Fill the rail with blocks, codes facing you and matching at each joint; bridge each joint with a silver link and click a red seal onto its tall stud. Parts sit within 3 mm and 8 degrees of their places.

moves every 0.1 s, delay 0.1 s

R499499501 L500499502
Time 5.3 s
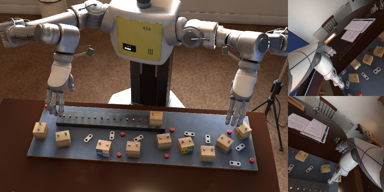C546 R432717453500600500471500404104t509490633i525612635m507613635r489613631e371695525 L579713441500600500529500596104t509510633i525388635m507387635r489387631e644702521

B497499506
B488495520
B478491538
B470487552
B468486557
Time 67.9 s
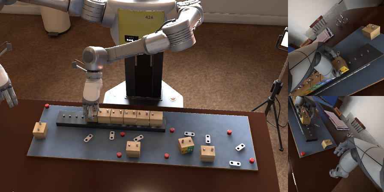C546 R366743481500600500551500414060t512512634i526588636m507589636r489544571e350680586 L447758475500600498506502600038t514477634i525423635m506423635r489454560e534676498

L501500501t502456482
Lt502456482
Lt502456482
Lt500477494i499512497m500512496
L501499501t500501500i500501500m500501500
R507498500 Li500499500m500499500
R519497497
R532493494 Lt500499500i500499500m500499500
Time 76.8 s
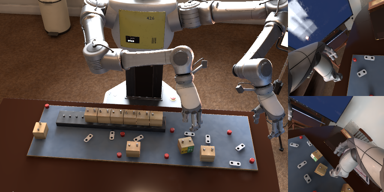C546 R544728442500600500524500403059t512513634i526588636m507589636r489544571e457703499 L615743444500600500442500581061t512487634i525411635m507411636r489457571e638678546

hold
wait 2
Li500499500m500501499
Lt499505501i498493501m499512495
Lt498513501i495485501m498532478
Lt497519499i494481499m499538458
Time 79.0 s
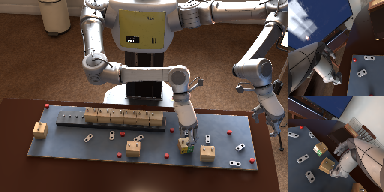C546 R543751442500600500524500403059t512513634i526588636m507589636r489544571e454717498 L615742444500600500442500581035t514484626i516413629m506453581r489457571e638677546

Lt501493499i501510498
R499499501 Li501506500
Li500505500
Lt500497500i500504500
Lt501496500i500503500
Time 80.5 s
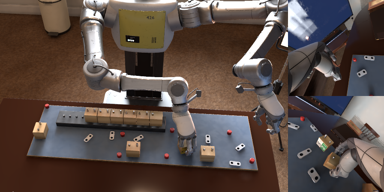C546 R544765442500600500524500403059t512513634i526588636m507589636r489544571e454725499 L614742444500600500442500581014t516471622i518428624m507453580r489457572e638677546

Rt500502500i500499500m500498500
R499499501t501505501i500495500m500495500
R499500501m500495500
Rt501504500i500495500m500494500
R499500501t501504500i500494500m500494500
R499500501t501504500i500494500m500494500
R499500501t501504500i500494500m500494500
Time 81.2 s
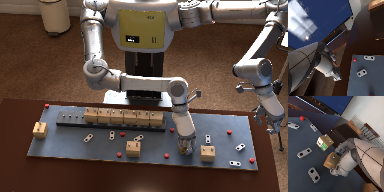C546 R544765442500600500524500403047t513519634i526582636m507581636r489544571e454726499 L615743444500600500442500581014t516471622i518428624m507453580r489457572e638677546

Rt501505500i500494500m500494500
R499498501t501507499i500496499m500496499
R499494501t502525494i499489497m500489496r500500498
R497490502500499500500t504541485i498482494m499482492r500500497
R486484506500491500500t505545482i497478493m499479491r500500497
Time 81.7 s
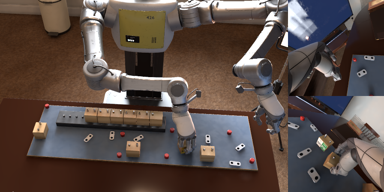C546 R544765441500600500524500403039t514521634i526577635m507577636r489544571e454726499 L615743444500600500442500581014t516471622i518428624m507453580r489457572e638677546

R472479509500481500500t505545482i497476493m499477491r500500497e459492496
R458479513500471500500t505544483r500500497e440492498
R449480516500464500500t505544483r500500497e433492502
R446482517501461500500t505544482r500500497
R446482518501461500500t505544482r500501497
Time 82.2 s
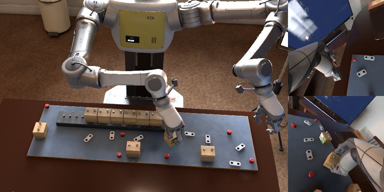C546 R528756446500600499559500420037t514523634i526577635m507577636r489544566e430722498 L614742444500600500442500581014t516471622i518428624m507453580r489457572e638677546

R447484518501461500500t505544482r500501497
R446484517501461500500t505544482
R446485517501461500500t505544482r500501498
R446485517501460500500t505544482
R446486518502460500500t505544482r500501499
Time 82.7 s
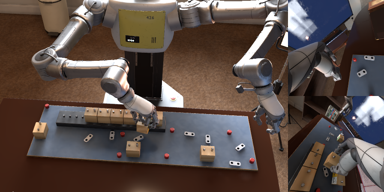C546 R499748455500600499598500478037t514523634i526577636m507577636r489545562e403718505 L614742444500600500442500581014t516471622i518428624m507453580r489457572e638677546

R446486518502461500500t505544482r500501499
R446487518501461500500t505544482
R446487517501460501500t505544482
R447488517501460501500t505544482
R447489517501461501500t505544482e494479503
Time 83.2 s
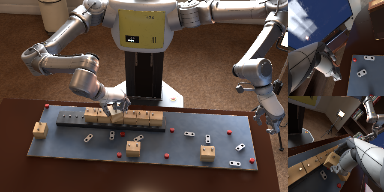C546 R471741464500600499588500548037t514523634i526577636m507577636r489546560e394716510 L614742444500600500442500581014t516471622i518428624m507453580r489457572e638677546

R446491518501461501500t505544482e489463506
R446492518501461501500t504544482m499477490e487459511
R447496517501462501500t504544482e490461510
R451501515501465501500t504544482e491458513
R463507512501473501500t504544482e494468511
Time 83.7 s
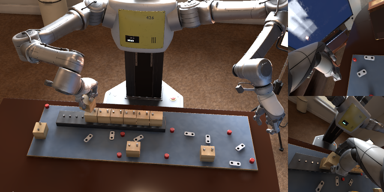C546 R443738473501600499535501594037t514523634i526577636m507577636r489546560e386700515 L614743444500600500442500581014t516471622i518428624m507453580r489457572e638677546

R476513509501483501500t504544482e497487505
R488517505501491501500t504544482e500494502
R495518502t504544482e503495499
R499520501t504544482e504497498
R500522501t504544482e504498498
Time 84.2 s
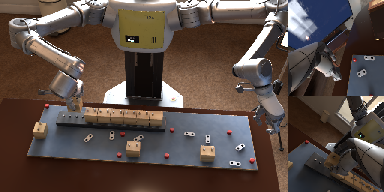C546 R432745476500600500507500600037t514523634i526577636m507577635r489546560e384690519 L614742444500600500442500581014t516471622i518428624m507453580r489457572e638677546

R500520501t504544482e503503497
R499516501t504544482e502508496
R499509502t504544482e501505498
Rt504544482e501502499
Rt504544482
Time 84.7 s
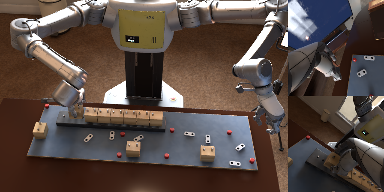C546 R432755476500600501507499600037t514523634i526577636m507577635r489546560e384691519 L614743444500600500442500581014t516471622i518428624m507453580r489457572e638677546

Rt504544482
Rt504544482
R501500501t504544483
R502500501t504544483
R502501501t504544482
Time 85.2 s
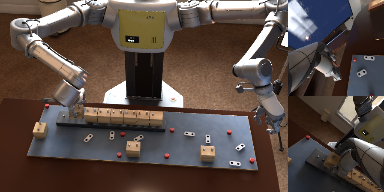C546 R432755476500600500507500600037t514523634i526577636m507577635r489546560e384691519 L614742444500600500442500581014t516471622i518428624m507453580r489457572e638677546

R502501501500499500500t504544482
R502501501t504544482
R502501501t504544483
R502503501t504544483
R501506501t504544482
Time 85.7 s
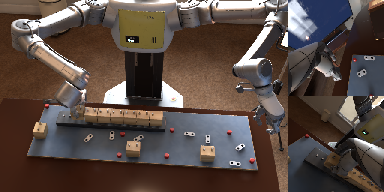C546 R434756476500600501506499600037t514523634i526577636m507577635r489546560e385692518 L614743444500600500442500581014t516471622i518428624m507453580r489457572e638677546

R499507501t504544482
R499507501t504544482
Rt504544483
Rt504544483
Rt504544483
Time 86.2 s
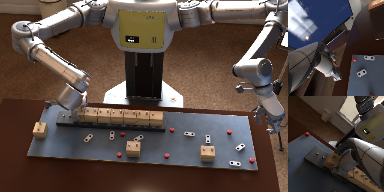C546 R434759476500600500506500600037t514523634i526577635m507577635r489546560e385693517 L615743444500600500442500581014t516471622i518428624m507453580r489457572e638677546

R499500501t504544483
Rt504544483
Rt504544483
Rt501524494i499488497m500488496
R499499501t500501500i500499500m500499500
Rt500499500i500501500m500501500
hold
Rt500500499i500501500m500501500
Ri500501500
R499498501t499496500i500505500m500504500r500500501
R499497501t499493500i500508500m500508500r500498505
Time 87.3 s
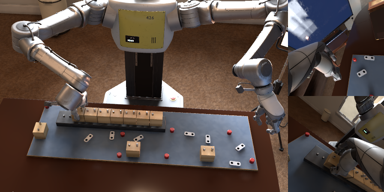C546 R434759476500600501506499600043t514520634i526579636m507579636r489546560e385693517 L614743444500600500442500581014t516471622i518428624m507453580r489457572e638677546

R497488500500502500500t499492500i500510500m500511499r500497507
R494472499500507500500r500497507
R487466495499516500500t500498500i500503500m500503500r500499506e494483509
R477472491499527500500i500500499m500499500r500500504e489486512
R470484488500534500500i500499500e485494514
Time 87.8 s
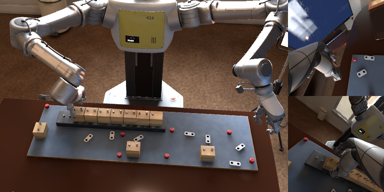C546 R431750475500600500517500598061t512512634i526590636m507590635r489543568e383689520 L615743444500600500442500581014t516471622i518428624m507453580r489457572e638677546

R467495486500536499500e483500515
R468502486500537499500r500500501e483503514
R468506487500537500500e483504515
R469507487499536500500e483504516
R469509487499536500500e483504517
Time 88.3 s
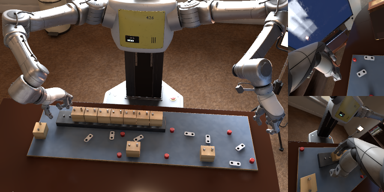C546 R415747468500600501575499567060t512513634i526589636m507589635r489543571e374687529 L614743444500600500442500581014t516471622i518428624m507453580r489457572e638677546

R469510487499536500500e484504517
R470509487499535500500e485503518
R475506489499530500500e488502515
R481502492499522500500e492500511
R488501496499514501500
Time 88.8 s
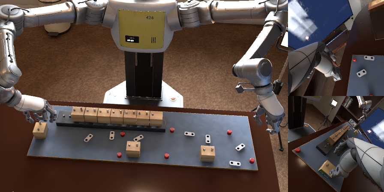C546 R399752460500600501600499508060t512513634i526589636m507589635r489543571e365688539 L614742444500600500442500581014t516471622i518428624m507453580r489457572e638677546

hold
hold
R501499501500500500500
hold
hold
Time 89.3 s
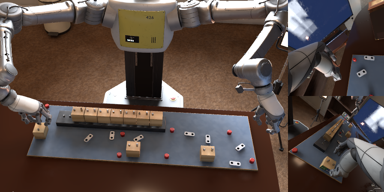C546 R396752459500600500600500495060t512513634i526589636m507589635r489543571e364688541 L614742444500600500442500581014t516471622i518428624m507453580r489457572e638677546

R500499501
hold
R501499501
hold
R501499501
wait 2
R500514501
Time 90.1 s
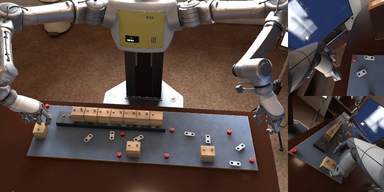C546 R396752459500600500600500496060t512513634i526589636m507589635r489543571e364688541 L614742444500600500442500581014t516471622i518428624m507453580r489457572e638677546

R500527501
R500529501
R500523501
R500512501
R500503502499499500500
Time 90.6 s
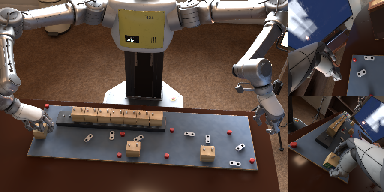C546 R396765459500600500600500496060t512513634i526589636m507589635r489543571e363693540 L614742444500600500442500581014t516471622i518428624m507453580r489457572e638677546

hold
R500499501500500500500
Rt500502500i500499500m500498500e504497496
Rt501505500i500495500m500495500
R500500501
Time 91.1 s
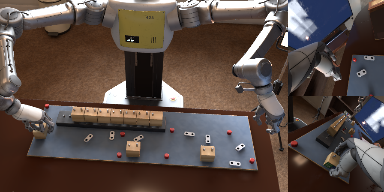C546 R396765459500600500600500496059t512513634i526588636m507588635r489543571e364693540 L614742444500600500442500581014t516471622i518428624m507453580r489457572e638677546

R500501501t501505500i500495500m500495500
Rt501504500i500494500m500495500
R500500501t501504500i500494500m500495500
R500500501i500494500m500495500
Rt501503500i500494500m500495500
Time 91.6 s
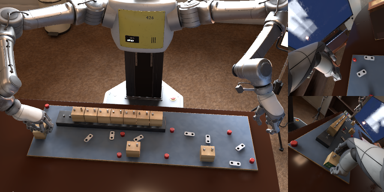C546 R396765459500600500600500496043t514520634i526579636m507580635r489543571e364693539 L614742444500600500442500581014t516471622i518428624m507453580r489457572e638677546

R500498501t500499500i500499499m500495500
R500494501t500508499i499495499m500497499
R501489501500501500500t502527494i498488497m499490496r500500497
R505483504500509500500t505542486i498480495m499483493
R509479508500518500500t505544483i498478493m499480492r500500497
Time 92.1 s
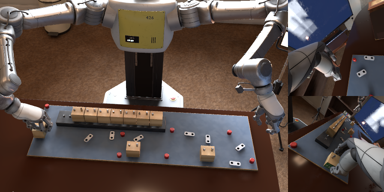C546 R397763459500600500600500494039t514522634i525577635m507577635r489543570e364692540 L614742444500600500442500581014t516471622i518428624m507453580r489457572e638677546

R512478513500527500500t505544483i497476493m499478492r500500497
R515480515500533500500t505543483r500500497e488477535
R517482515499535500500t505543483m499478491r500500497e491476535
R518483515499536500500t505543483i498475492r500501497e493478533
R518484515499536500500t504543483r500501497e495482528
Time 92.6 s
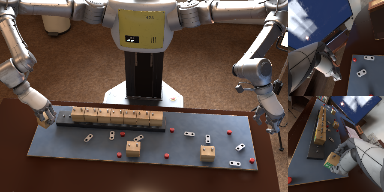C546 R404753465499600500582501443037t514523634i525577636m506577635r489543565e358681556 L614742444500600500442500581014t516471622i518428624m507453580r489457572e638677546

R517484515499535500500t504543483r500501497e497486523
R518485516500534499500t504543483r500501497
R519485516500535499500t504543483
R518486514499535499500t504543483r500501499
R516488512499533500500t504543483r500502499
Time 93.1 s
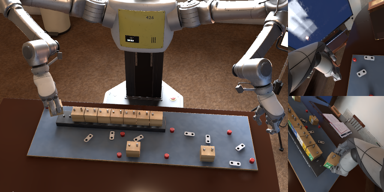C546 R414745473500600501530501405037t514523634i526576636m507577635r489545561e356675568 L614742444500600500442500581014t516471622i518428624m507453580r489457572e638677546

R513492510499527500500t504543483
R509497508499520500500t504543483
R505506505500511500500t504543483
R502514502t504543483
R500520501t504543483e501504492
